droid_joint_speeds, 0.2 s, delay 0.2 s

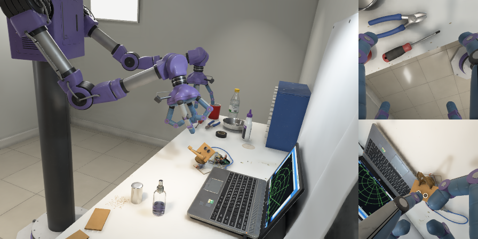R joints 25 -7 93 12 -119 -37, 683 -309 920, 33 -36 -87, 37 90 -23, 15, tips 0 -1 179, 34 0 134, 0 34 132, -34 0 132. L joints 49 0 55 48 -131 138, 736 258 892, 0 0 -100, 0 -100 0, 195, tips 0 110 179, 110 0 179, 0 -110 179, -110 0 179. Camera 592 -1235 1270, 4 95 -32, 100 -1 9

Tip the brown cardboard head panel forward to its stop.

[0.03, 0.14, -0.34, -0.07, 0.41, -0.08, 0.92, 0.000, 0.000, 0.000, 0.000, 0.000, 0.000, 0.000, 0.000, 0.000, 0.000, 0.000, 0.000, 0.00, 0.00, 0.01, 0.00, 0.00, 0.00, 0.00, 0.000, 0.000, 0.000, 0.000, 0.000, 0.000, 0.000, 0.000, 0.000, 0.000, 0.000, 0.000]
